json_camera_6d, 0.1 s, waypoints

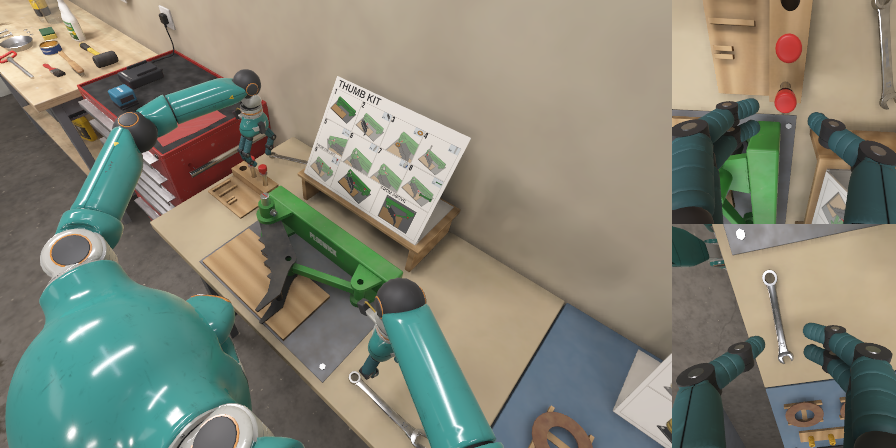R 95 268 733, 0 65 76, 76 -49 42, 36, tips 0 -27 146, 12 26 147, -12 27 146. L -234 -210 1159, -1 66 75, 68 -54 49, 45, tips 0 32 145, 12 -31 147, -12 -31 147. Base. Camera 900, 0 -66 -75
{"right": {"position": [0.095, 0.268, 0.733], "rotation": [-0.646, -0.580, 0.497, 0.764, -0.490, 0.421], "gripper": 0.036, "thumb": [0.000, -0.027, 0.146], "index": [0.012, 0.026, 0.147], "middle": [-0.012, 0.027, 0.146]}, "left": {"position": [-0.234, -0.210, 1.159], "rotation": [-0.731, -0.515, 0.448, 0.682, -0.545, 0.487], "gripper": 0.045, "thumb": [0.000, 0.032, 0.145], "index": [0.012, -0.031, 0.147], "middle": [-0.012, -0.031, 0.147]}, "base": [0.000, 0.000, 0.000]}

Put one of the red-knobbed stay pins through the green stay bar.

{"right": {"position": [0.135, 0.350, 0.675], "rotation": [-0.640, -0.578, 0.505, 0.768, -0.484, 0.420], "gripper": 0.036, "thumb": [0.000, -0.027, 0.146], "index": [0.012, 0.026, 0.147], "middle": [-0.012, 0.026, 0.147]}, "left": {"position": [-0.233, -0.210, 1.160], "rotation": [-0.731, -0.518, 0.444, 0.682, -0.550, 0.482], "gripper": 0.045, "thumb": [0.000, 0.032, 0.145], "index": [0.012, -0.031, 0.147], "middle": [-0.012, -0.031, 0.147]}, "base": [0.000, 0.000, 0.000]}
